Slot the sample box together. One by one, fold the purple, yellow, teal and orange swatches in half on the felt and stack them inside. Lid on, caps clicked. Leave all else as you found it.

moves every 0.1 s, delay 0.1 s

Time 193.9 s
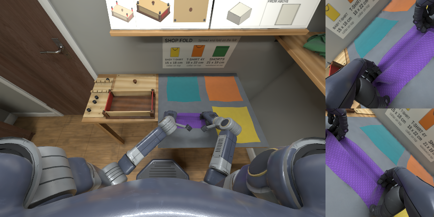C560 R566679323500600500480500598053t515512624i521581625m504580626r487581622l472582609e539632230 L515679324500600500478500402052t515487624i521419625m504421626r487420622l472418609e450634246 E500560

R499480499 L500480500m500498500
R499478500 L500478499
R499479500 L499479499
R500486499 L499486500
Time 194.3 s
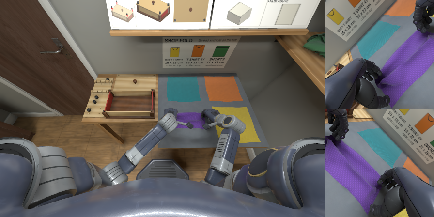C560 R566671323500600500480500598052t515513624i521580625m504580626r487581622l472582609e540632230 L515671324500600500478500402052t515487624i521419625m504420625r487420622l472418609e451634246 E500560

R500494499 L500494500
hold
hold
R498500504t500502500i500498500m500498499r500498500l501499500 L501500502t500498500i500502500m500502500r500502500l501501500
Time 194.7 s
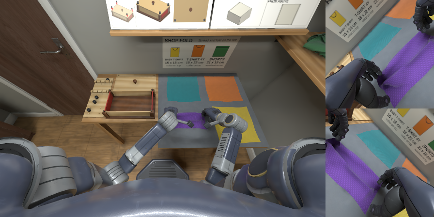C560 R566669323500600500480500598052t515513624i521580625m504580626r487581622l472582609e540632231 L515669325500600500478500402052t515487624i521419625m504420626r487420622l472418609e451634247 E500560

R497501509500499499500t500510500i500490500m500489499r500490500l501491500 L502501507500501500500t500490500i500510500m500510500r500510500l501509500
R497502514500498499500t500512500i500488500m500488500r500488500l500489500 L504502512500502500500t500488500i500512500m500512500r500512500l500511500
R496503518500497500500t500511500i500489500m500490500r500489500l500489500 L505503515500503500500t500489500i500511500m500507500r500510500l500510500
R495502520500497500500t501508499i500497500m500499500 L506502516t500497500i500505500m500505500l500504500
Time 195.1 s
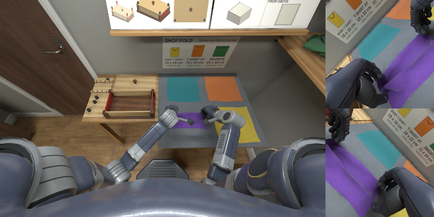C560 R565670328501600500478500598033t515522624i521571625m504570625r487571622l472573609e543633233 L516670329500600500476500403033t515478624i521429625m504430626r487430622l472427609e454633249 E500560

R495502520500497500500t500501500i500498500m500498500l500498500 L505502516500503500500t500497500i500503500l500503500
R495502519501497500500t500504499i500497499m500498499l500499500 L505502516501503500500t500497499m500503499
R495502519501498500500t501515496i500490498m500494499 L505502515501503500500t501487497i500507498m500504498
R496502515500498500500t500503500i500498500m500499500 L504502512t500498500i500502500m500501500
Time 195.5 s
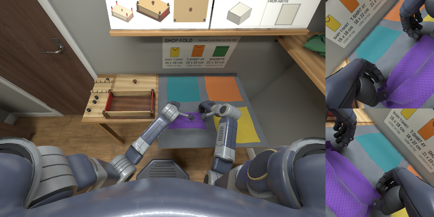C560 R563671337500600500474500597024t515528624i521566625m504567625r487567622l472570609e550634239 L519671336500600500472500404025t515473624i521433625m504433625r487432622l472431609e458632253 E500560

R497502510t501510497i500495499m500497499 L503501509500501500500t501493499i500504499m500502500e509498504
R498503505t499491503i500505502m500502501 L502503504t499506502i500496501m500498501
R499505501i500504501 L500505500
R499508499t499491502 L499509499
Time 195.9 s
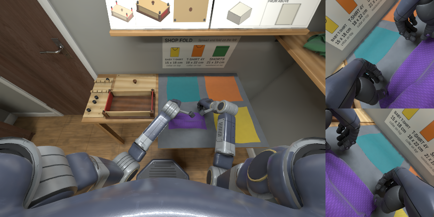C560 R562672341500600499472501596016t515533623i521564625m504565625r487567622l472569610e554634243 L520672339500600500470500405019t515469624i521436625m504434625r487432622l472431609e462631255 E500560

R499511499 L499512499t500502500
R500513499 L499513499
R500512499 L499513499
R500510499 L499509499
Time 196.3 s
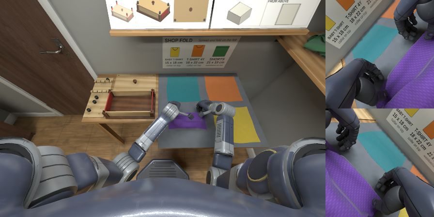C560 R562678341500600500472501596025t515527624i521567625m504566625r487567622l472569610e554634243 L520678339500600500470500405025t515473624i521433625m504433625r487432622l472431609e461632255 E500560

R499506499 L499506499
R499503499 L500503499
hold
hold
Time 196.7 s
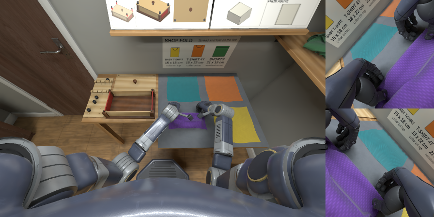C560 R562680341500600500472500596025t514527624i521567625m504566625r487567622l472569610e553634243 L520680340500600500470500405024t515473624i521433625m504433625r487432622l472431609e461632255 E500560

Lt501501500
Rt501504500i500495500m500496500r500495500l500496500 Lt501497500i500504500m500504500r500504500l500505500
Rm500495500r500494500l500495500 L499501499t501496500i500505500m500505500r500505500l500506500
Rt501505500i500494500m500495500r500494500l500494500 Lm500505500r500505500l500506500
Rt501505500i500494500m500495500r500494500l500494500 Lt501495500i500505500m500505500r500505500l500506500
Rt501505500i500494500m500495500r500494500l500494500 Li500505500m500505500r500505500l500506500
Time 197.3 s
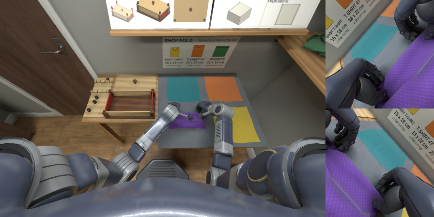C560 R562680342501600500472501596019t514528624i521562626m504562625r487562622l472565610e554634243 L520680340500600500470500405019t514471624i521437625m504437625r487437622l472436610e461632255 E500560

Rt500506500i500494500m500495500r500494500l500494500 Lt501495500i500505500m500505500r500505500l500506500
Rt500507500i500494500m500494500r500494500l500494500 Lt501494500i500505500m500505500r500506500l500506500
Rt500502500i500494500m500494500r500494500l501494500 Lt500493500i500505500m500505500r500506500l500506500
Rt501502499i500493499m500494500r500494500l501494500 Lt500497499i500506500m500505500r500506500l500506500
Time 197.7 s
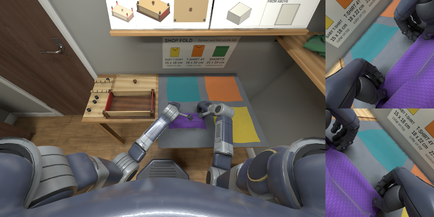C560 R562680342501600499473501596011t514529625i521555626m504556626r487555622l472557610e554634243 L520680340500600500470500405012t515470625i521443626m504443625r487443622l472443610e461632255 E500560

Ri500493498m500494500r500494499l501494500 Li500506500m500506500r500506500l501506499
Rm500494499 Li500506499m500506500r500506500
Rt502519495i499493497m500498498 Li500506498m500506499
Rt503532489i499488495m500496496 Lt501489497i499505498m500502498
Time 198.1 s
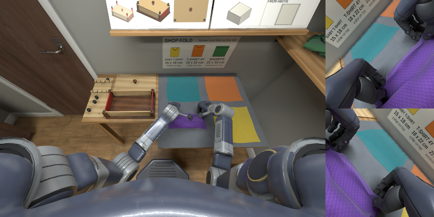C560 R562680342501600499473501596004t515529625i521548625m504549626r487548621l473550610e554634243 L520680340500600500470500405005t514469625i521449626m504449626r487450622l473451609e461632255 E500560

Rt505539482i498484492m501494495 Lt503475492i499510496m500504497
Ri497483491 Lt505464484i498515492m501506495
Rt504533483m501491496 Lt505468484i498515492m501508495
Ri496481490 Lt504469484i497516492m501509495
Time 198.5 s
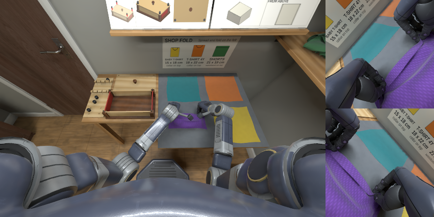C560 R562680341500600500472501596000t515539623i523548625m505549624r487547621l473549610e554634243 L520680340500600500470500405000t515460623i522454624m504450625r487453622l473451609e461632255 E500560

hold
R500500499 Lm500511495
Li497518491
Lt505470484i497519490m501512494
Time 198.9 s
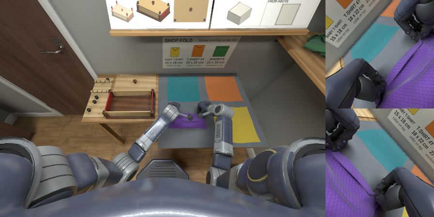C560 R562680341500600500472500596000t514539623i521549625m505549624r487547621l473549610e553634243 L520680339500600500470500405000t515458622i522453625m504449625r487453622l473451609e461632255 E500560

Lm502512494
hold
Li497520490
Lt504470484
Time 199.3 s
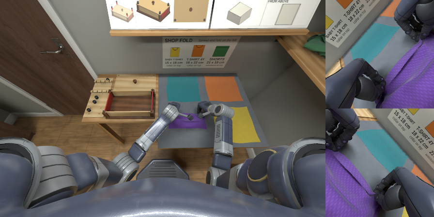C560 R562680341500600500473500596000t514540623i521549625m505549624r487547621l473549610e553634243 L520680339500600500470500405000t516458622i521452625m506449626r487453622l473451609e461632255 E500560

hold
hold
hold
hold
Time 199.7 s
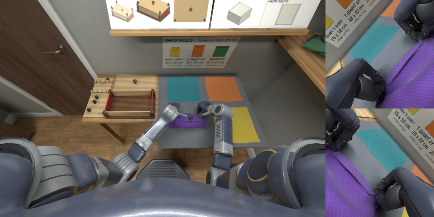C560 R562680341500600500473500596000t514540623i521549625m505549624r487547621l473549610e554634243 L520680340500600500470500405000t516458622i522452625m507449626r487453622l473451609e461632255 E500560

hold
hold
hold
hold
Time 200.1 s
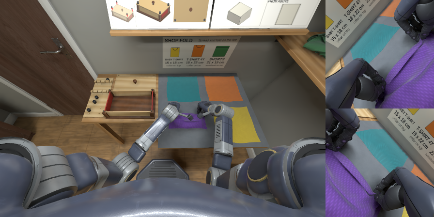C560 R562680341500600500472500596000t514540623i521549625m505549624r487547621l473549610e554634243 L520680340500600500470500405000t516458622i522452625m507449626r487453622l473451609e461632255 E500560

hold
hold
hold
hold
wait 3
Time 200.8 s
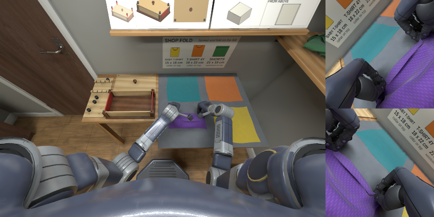C560 R562680341500600500472500596000t514540623i521549625m505549624r487547621l473549610e554634243 L520680340500600500470500405000t516458622i522452625m507449626r487453622l473451609e461632255 E500560

hold
hold
hold
hold
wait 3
